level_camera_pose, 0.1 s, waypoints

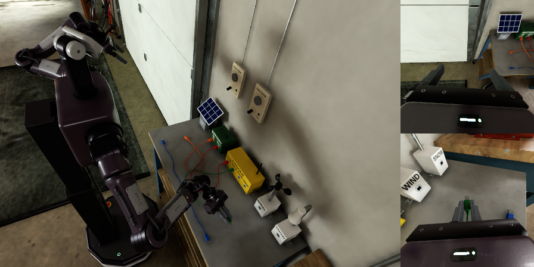R 198 1007 432, 62 59 -51, -64 0 -77, 15. L -393 676 1217, 58 77 25, 35 4 -94, 110. Base. Camera 1909, 5 73 69, 100 -7 0
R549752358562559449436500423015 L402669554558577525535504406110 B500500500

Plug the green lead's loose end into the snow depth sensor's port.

R552747356568559456446500416000
